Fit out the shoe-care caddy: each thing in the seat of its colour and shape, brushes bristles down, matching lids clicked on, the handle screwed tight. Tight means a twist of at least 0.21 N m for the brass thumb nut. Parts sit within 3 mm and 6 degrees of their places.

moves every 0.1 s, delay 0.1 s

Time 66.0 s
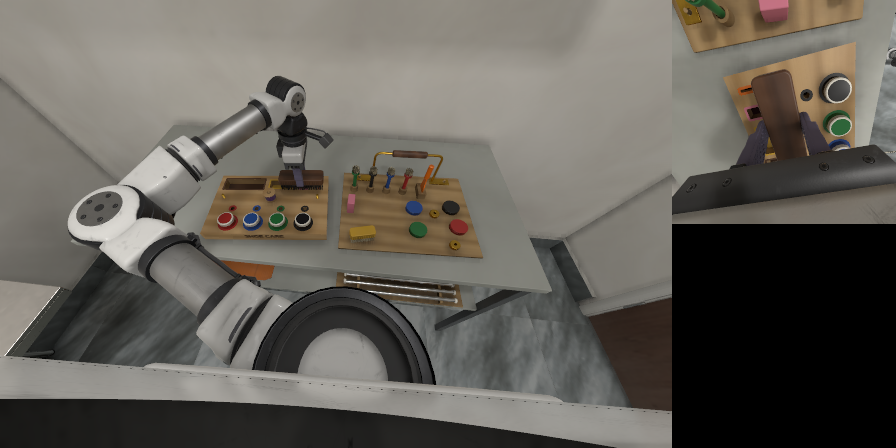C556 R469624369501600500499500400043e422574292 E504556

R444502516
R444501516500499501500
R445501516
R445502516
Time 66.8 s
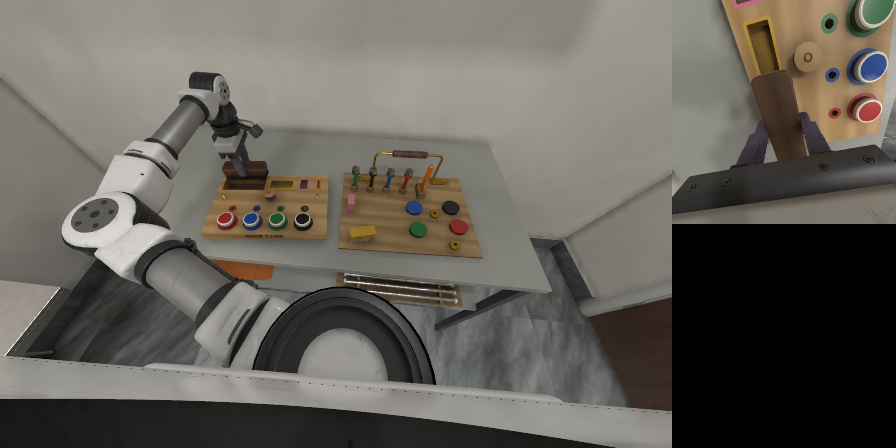C556 R424627381500600500500500400043e421575290 E504556

R492518503
R500511501
R501505500501500500500
hold
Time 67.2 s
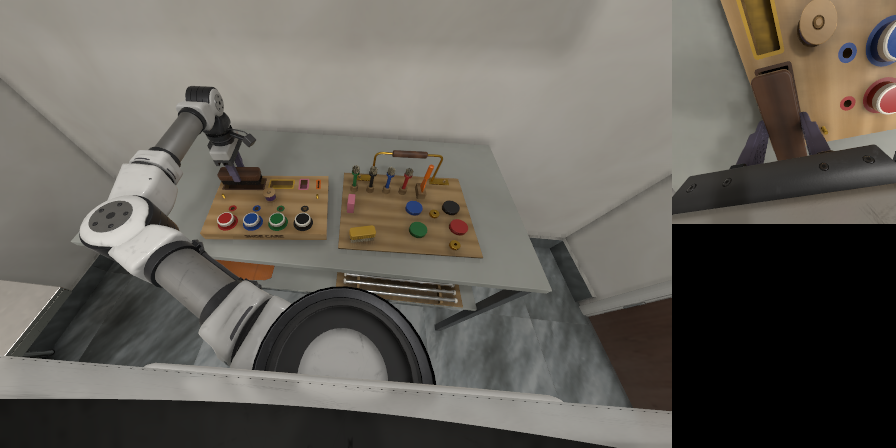C556 R419634382500600500500500400043e422579292 E504556

hold
hold
R500501501
R501503501
R501505501
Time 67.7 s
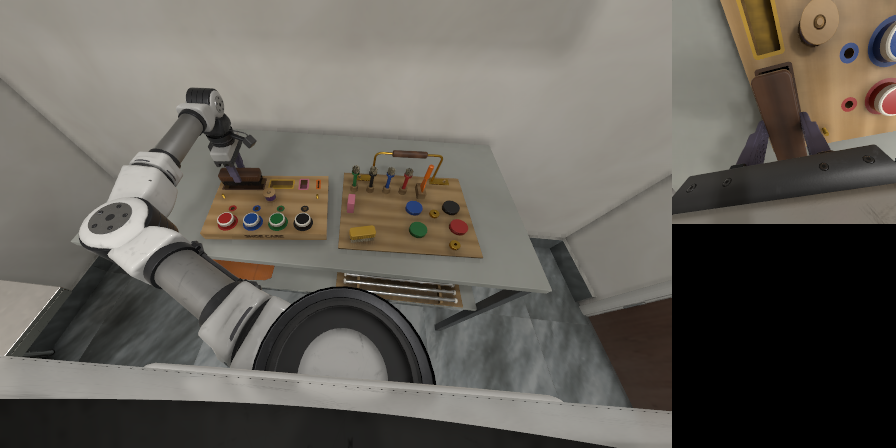C556 R419635383500600501500501400043e421579291 E504556

R501506500
R500506500
R500506500
R500506500
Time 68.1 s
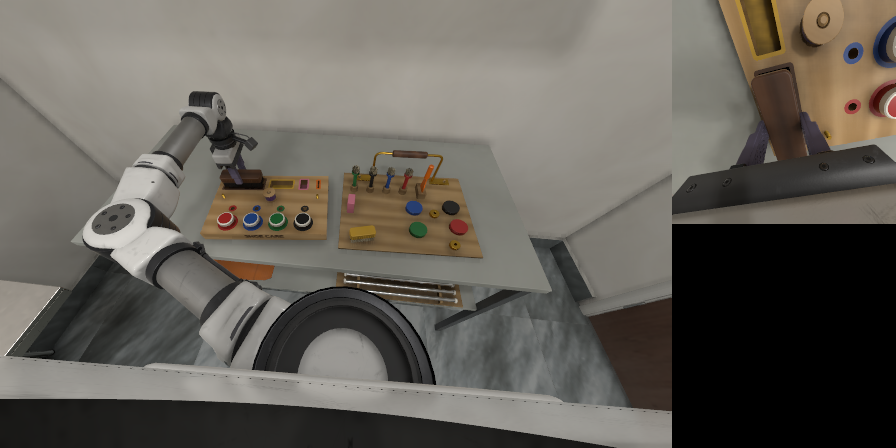C556 R419637383500600501500501400043e421580291 E504556

R500506500
R500506500
R500505500
R500505500
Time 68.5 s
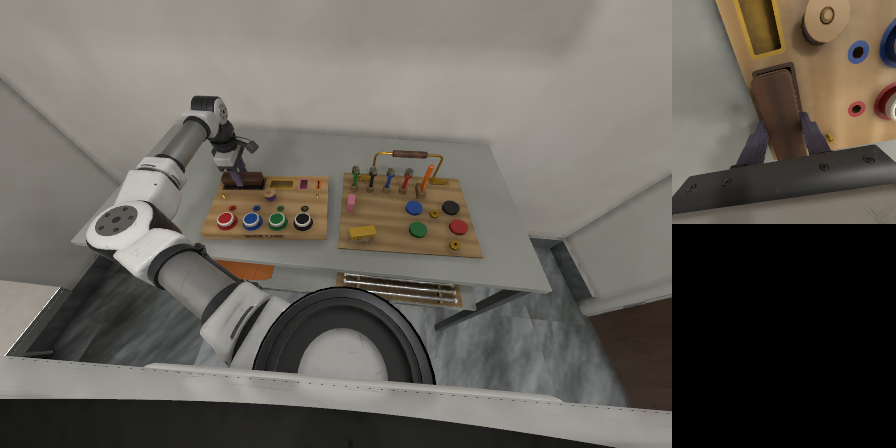C556 R419640383500600501500501400043e421581292 E504556

R500506500
R500506500
R500506500
R500505500
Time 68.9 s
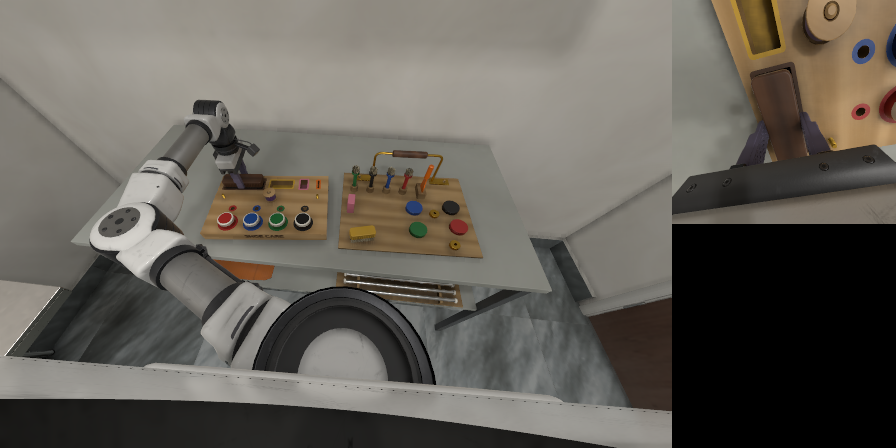C556 R419642383500600501500501400043e421582292 E504556

hold
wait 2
R500500500500500500510
R500500500500500500509
hold
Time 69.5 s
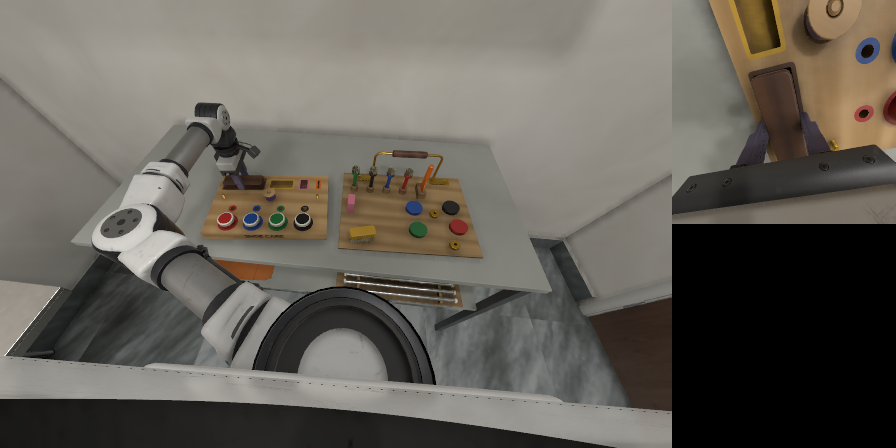C556 R419644383500600501500501400043e421583292 E504556

hold
hold
hold
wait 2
R500489500
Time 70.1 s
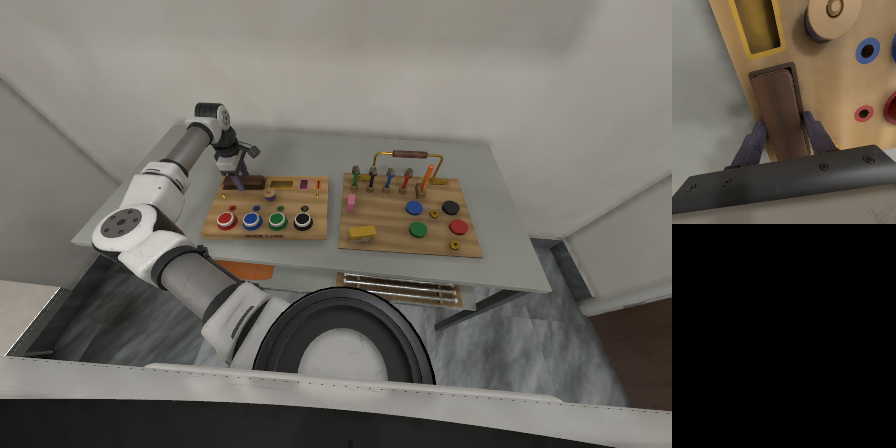C556 R419644383500600501500501400052e421583292 E504556

R501478499
R507468496
R515466492500500500495e496487493
R528472486500499500500
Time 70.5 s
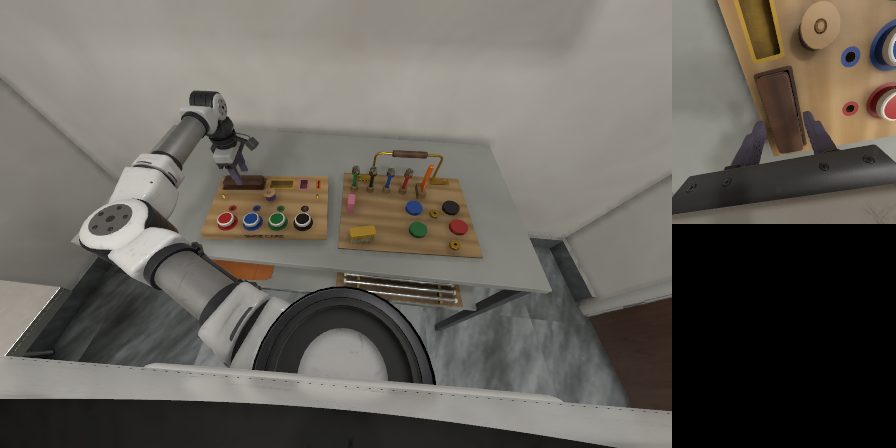C556 R421634382500600501500501400052e421579291 E504556

R540482479
R549493474499498500500
R553498473499497499500
R554501473499497499500
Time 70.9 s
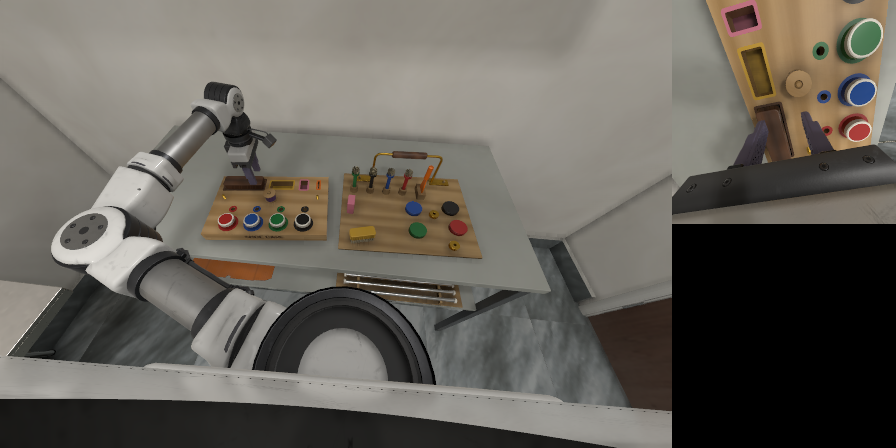C556 R437629374499600501502501400047e418577285 E504556

R555501473500497499500
R554501472500497499500
R554501472500497499500
R554501472499497499500
